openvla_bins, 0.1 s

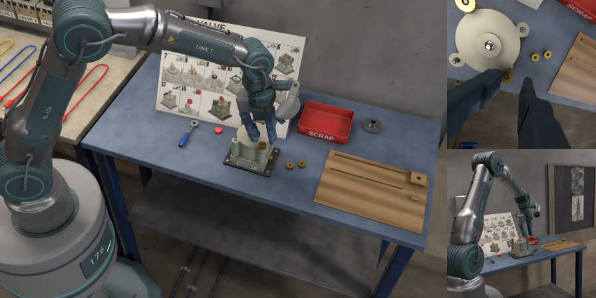R 121 -31 1249, 21 69 69, 94 5 -35, 29. Base. Camera 1055, -1 -67 -75

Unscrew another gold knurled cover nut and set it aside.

128 132 133 128 130 131 82 128 128 128
